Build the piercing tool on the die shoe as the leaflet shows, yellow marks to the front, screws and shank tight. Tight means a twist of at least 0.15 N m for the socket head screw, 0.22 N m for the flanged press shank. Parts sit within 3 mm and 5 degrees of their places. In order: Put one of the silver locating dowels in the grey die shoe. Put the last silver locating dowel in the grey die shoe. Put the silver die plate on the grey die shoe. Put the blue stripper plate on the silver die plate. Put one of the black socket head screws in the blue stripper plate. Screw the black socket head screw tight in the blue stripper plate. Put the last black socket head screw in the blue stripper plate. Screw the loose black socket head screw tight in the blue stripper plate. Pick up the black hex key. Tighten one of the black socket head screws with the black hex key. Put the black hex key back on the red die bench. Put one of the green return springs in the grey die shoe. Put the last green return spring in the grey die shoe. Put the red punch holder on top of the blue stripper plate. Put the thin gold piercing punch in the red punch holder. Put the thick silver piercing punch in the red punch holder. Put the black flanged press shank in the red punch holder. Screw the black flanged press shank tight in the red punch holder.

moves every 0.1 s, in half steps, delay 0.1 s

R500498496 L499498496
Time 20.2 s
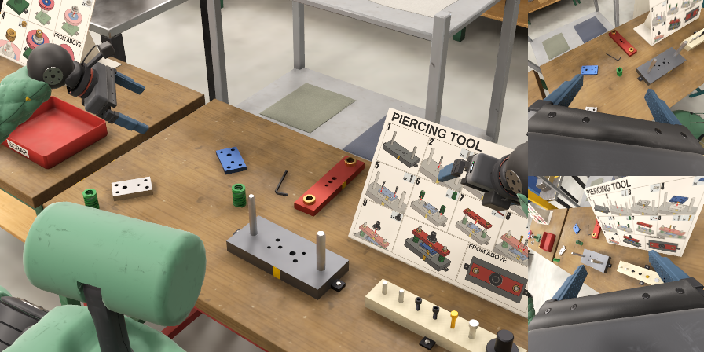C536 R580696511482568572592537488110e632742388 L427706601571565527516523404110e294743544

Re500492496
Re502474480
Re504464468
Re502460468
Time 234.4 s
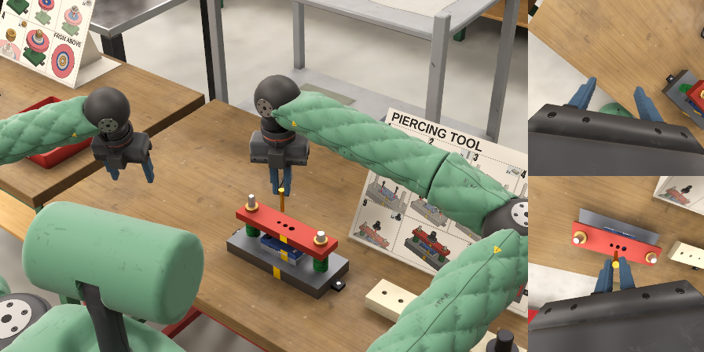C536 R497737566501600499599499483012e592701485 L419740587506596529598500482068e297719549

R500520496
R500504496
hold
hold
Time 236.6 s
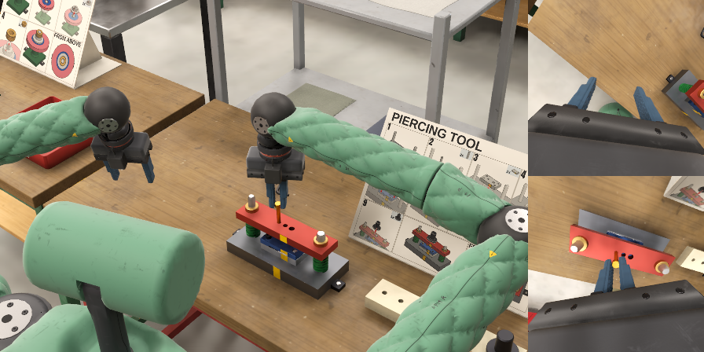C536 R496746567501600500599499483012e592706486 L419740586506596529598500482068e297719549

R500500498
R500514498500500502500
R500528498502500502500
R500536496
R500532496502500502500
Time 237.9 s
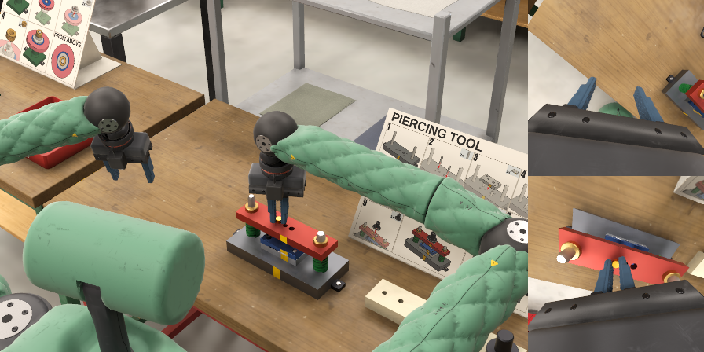C536 R496756567499600501599501483012e593712486 L419740586506596529598500482068e297719549

R500500496
R500504496
hold
hold
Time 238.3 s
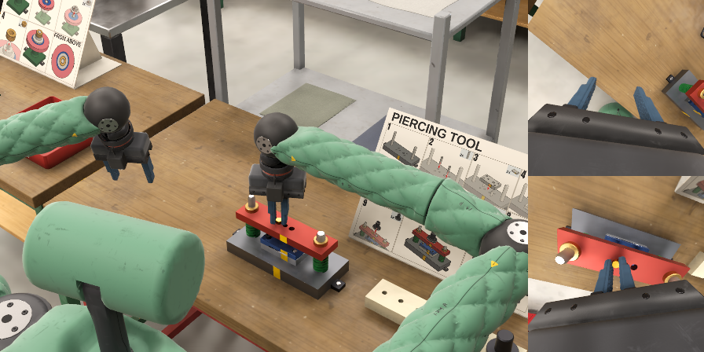C536 R496757567499600501599501483012e594713486 L419740586506596529598500482068e297719549

R500500498500500500514
hold
hold
hold
hold
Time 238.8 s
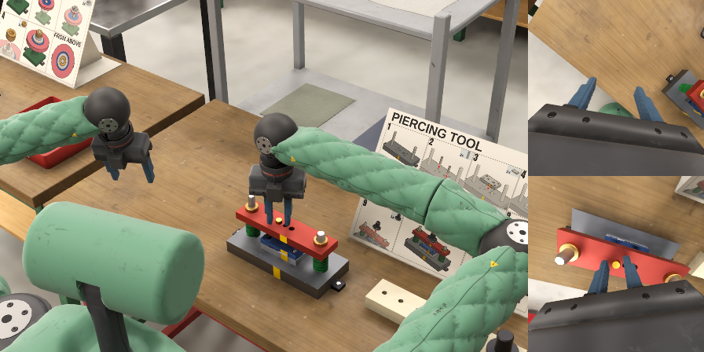C536 R496757567499600501599501483026e593713486 L419740586506596529598500482068e297719549

hold
R500494496
R503474494
R509450489
R536444470500504500500
R565452450500506500500
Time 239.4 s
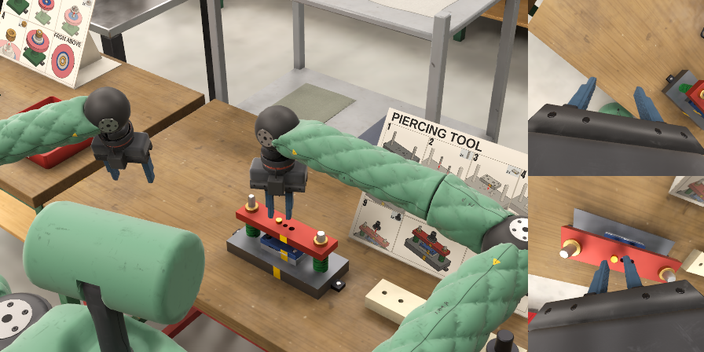C536 R498751566499600501599501483026e594710485 L419740586506596529598500482068e297719549

R585466434500508500500
R589478430500510500500
R589488432498510500500e558500421
R589494432498510500500
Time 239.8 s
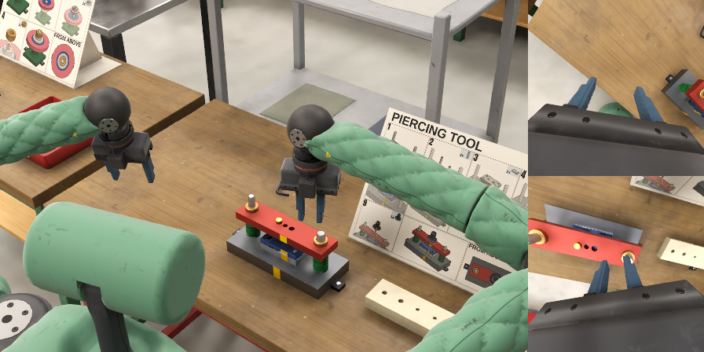C536 R515745553499600501597501477026e606708470 L419739586506596529598500482068e297719549

R587496432498510500500 L498498498
R589500430500510500500
R589502430500510498500
R589504432498510498500
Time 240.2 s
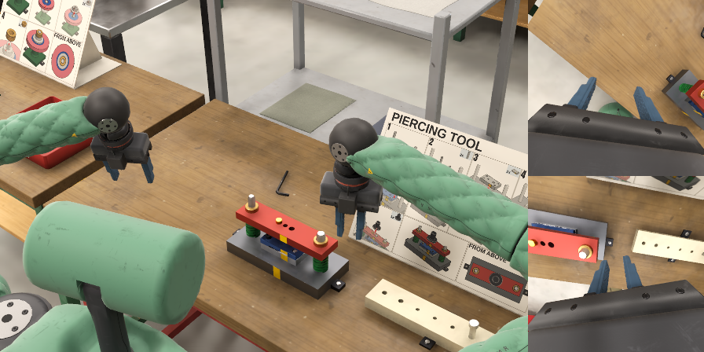C536 R533745539499600501595501470026e618709450 L419740586506596529598500482068e296719548

R589504432498510500500e538512404
R589506432500510500500e535512399
R587510432500508500500e531516399
R589512430498508500500
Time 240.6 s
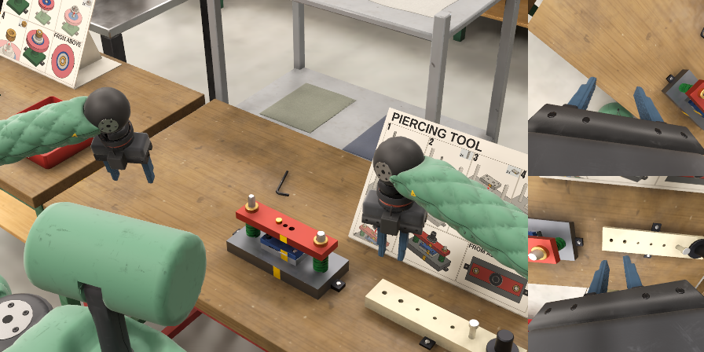C536 R552747525500600501593501463026e627711428 L419740586506596529598500482068e296719548

R589514430498510500500
R587518432500510500500
R585522434500510500500
R583524436500510500500e506514406
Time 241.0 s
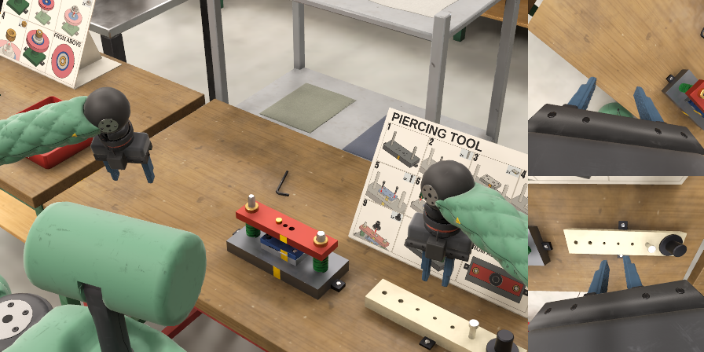C536 R571751511499600501590501457026e632715405 L419740586506596529598500482068e296719548

R571530444498508498500
R556534457
R533538474500502500500
R513534490
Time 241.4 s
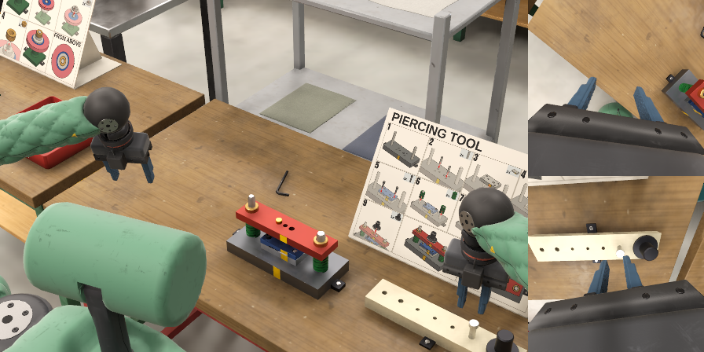C536 R584758501500600500588500453026e633718387 L419739586506596529598500482068e296719548

R502520496
hold
hold
R498498498
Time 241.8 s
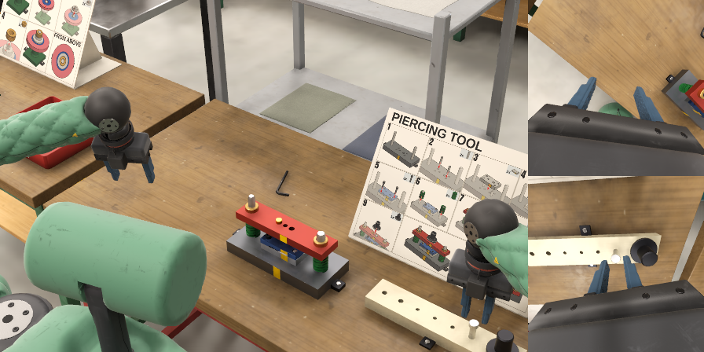C536 R585762500500600500588500453026e633720384 L419740586506596529598500482068e296719548

hold
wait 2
R500498500
hold
hold
